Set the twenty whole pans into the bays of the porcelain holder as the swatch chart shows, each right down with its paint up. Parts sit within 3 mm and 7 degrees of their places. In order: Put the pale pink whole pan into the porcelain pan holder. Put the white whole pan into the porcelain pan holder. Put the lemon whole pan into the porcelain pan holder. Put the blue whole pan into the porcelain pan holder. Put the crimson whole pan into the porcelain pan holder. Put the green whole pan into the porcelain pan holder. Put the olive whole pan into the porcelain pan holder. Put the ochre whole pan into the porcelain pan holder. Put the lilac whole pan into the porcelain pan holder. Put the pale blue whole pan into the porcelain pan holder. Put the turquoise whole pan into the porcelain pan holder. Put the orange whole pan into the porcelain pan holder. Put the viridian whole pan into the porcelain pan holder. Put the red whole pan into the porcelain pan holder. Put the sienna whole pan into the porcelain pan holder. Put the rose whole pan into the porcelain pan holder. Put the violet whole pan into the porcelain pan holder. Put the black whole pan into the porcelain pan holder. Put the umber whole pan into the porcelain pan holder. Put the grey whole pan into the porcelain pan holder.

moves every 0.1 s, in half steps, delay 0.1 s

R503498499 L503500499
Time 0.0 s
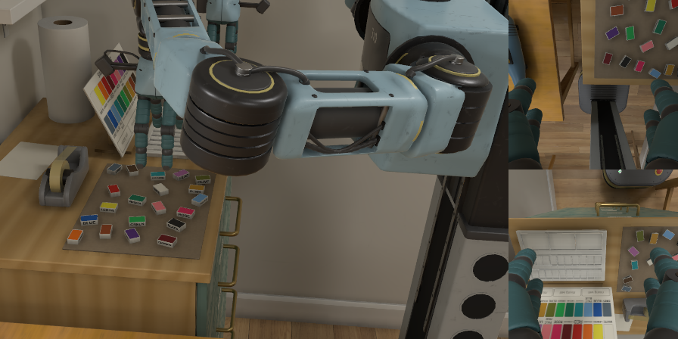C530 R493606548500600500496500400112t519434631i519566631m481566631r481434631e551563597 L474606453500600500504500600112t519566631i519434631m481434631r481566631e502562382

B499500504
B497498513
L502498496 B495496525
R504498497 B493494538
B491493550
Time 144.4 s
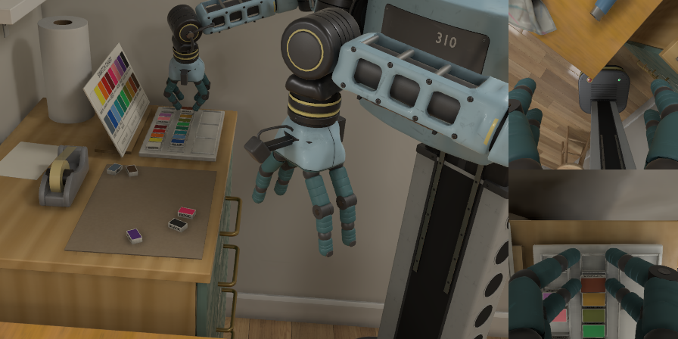C530 R471651595501595531600500497024t519480631i519520631m481521631r481479631e543578594 L524606407500600500441500581112t519566631i519434631m481434631r481566631e589563369

hold
Rm500494499
R504498497r500506499
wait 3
R502500501
R502504501m500494498
R501508498
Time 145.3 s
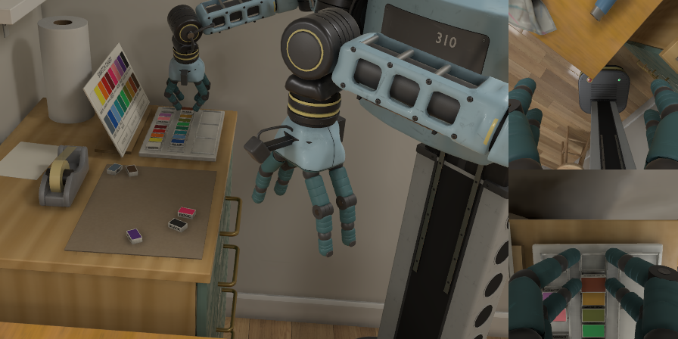C530 R471652595501595531600500497024t519480631i519520631m481521631r481479631e543578594 L524606407500600500441500581112t519566631i519434631m481434631r481566631e589563369

R501510498
R503510499m500494498
R503510499
hold
hold
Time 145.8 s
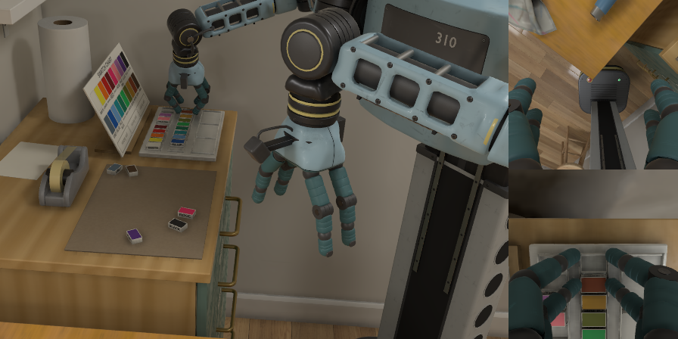C530 R471654595501595531600500497024t519480631i519520631m481521631r481479631e542578594 L524606407500600500441500581112t519566631i519434631m481434631r481566631e589563369

hold
Rm500493498
hold
Rr500506498
Rt500492500i500508500m500502499r500497499
Rm500504499r500496499
Ri500507500m500505499r500495499
Rm500505500r500495500
Rm500504501
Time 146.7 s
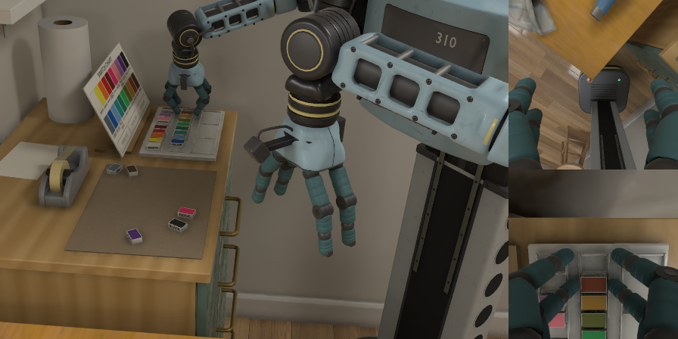C530 R471654594501595530600500497039t519472631i519527631m481525630r481475630e542578594 L524606407500600500441500581112t519566631i519434631m481434631r481566631e589563369

Rm500503501r500497501
R504494502
R504486502
R503474495r500499500
R505464482501500498500
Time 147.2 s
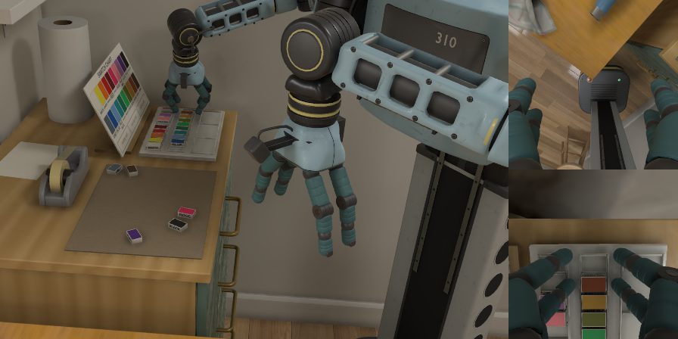C530 R471652595501595530600500497040t519472631i519528631m481528631r481472631e543578594 L524606407500600500441500581112t519566631i519434631m481434631r481566631e589563369

R506462455501502498500e496498500
R510466422501504498500e489504499
R513472391500506500500e472502497
R514476372500506500500e460504494
R515482361500506500500e444504490
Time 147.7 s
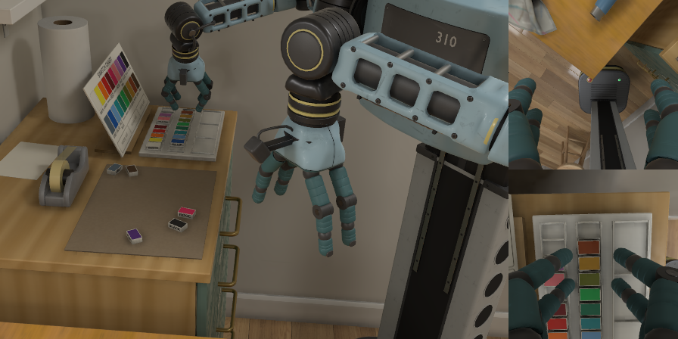C530 R473646579502595531600500494040t519472631i519528631m481528631r481471631e540578594 L524606407500600500441500581112t519566631i519434631m481434631r481566631e589563369

R517484357500506500500
R517488357500508500500
R517490362498508499500
R516494368499510497500
R515496379499512497500
